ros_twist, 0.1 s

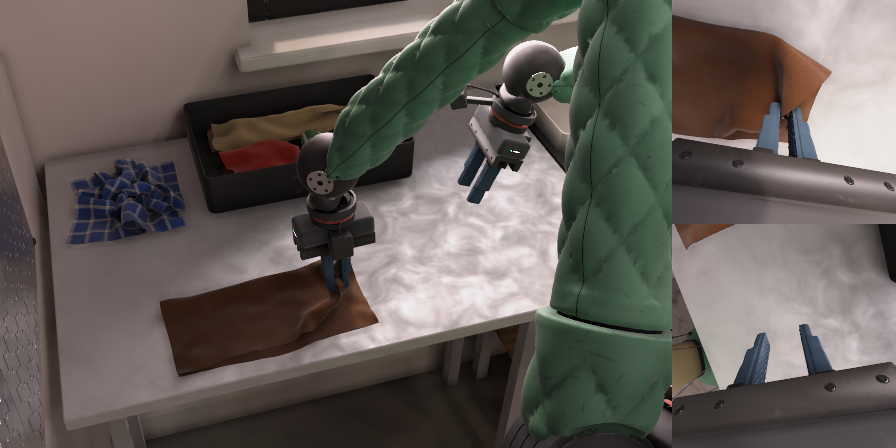R 666 215 108, -7 35 -93, 99 11 -3, 36. L 550 436 38, -5 -5 -100, 21 -98 4, 11. Camera -356 519 943, 75 -7 -66, -9 -100 0

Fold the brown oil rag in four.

right_twist: {linear: {x: -0.119, y: 0.091, z: -0.050}, angular: {x: 0.48, y: 0.06, z: 0.11}}
right_gripper: {position: 0.036}
left_twist: {linear: {x: -0.008, y: 0.048, z: 0.083}, angular: {x: -0.33, y: -0.10, z: 0.00}}
left_gripper: {position: 0.008}
